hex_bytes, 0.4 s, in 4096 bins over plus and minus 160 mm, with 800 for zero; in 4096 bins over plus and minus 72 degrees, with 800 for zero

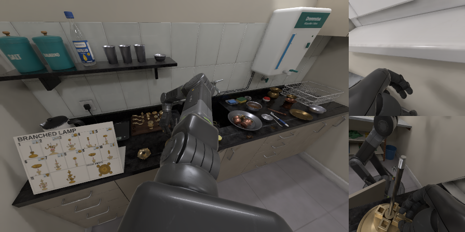R -19 549 528, 32 93 -16, -46 1 -89, 9, tips 16 35 124, 25 59 126, 6 58 126, -10 43 56, -22 42 51. L -418 410 -656, -24 96 13, 48 0 88, 30, tips 14 -24 124, 24 -69 126, 6 -69 126, -10 -40 66, -22 -39 59. Base. Head -77 38. Camera 666, 0 62 79, 100 0 0

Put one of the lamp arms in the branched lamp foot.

800800800800800800C5F7FF7B78097F283D8017FE83F8098037D08467FA7E6842800800800800800800B04800800800800800800800800800800800800800800800800800800800800
